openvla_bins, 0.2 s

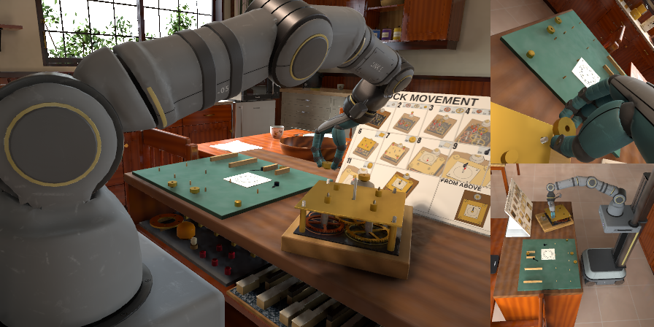R 175 -1 762, -2 97 26, -67 -20 71, 17, tips 13 24 104, 20 54 105, 5 54 105. Base. Camera 323, 1 -97 -26

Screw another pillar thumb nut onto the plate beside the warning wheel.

128 128 128 128 128 128 7 128 126 129 128 129 128 128 129 128 128 128 128
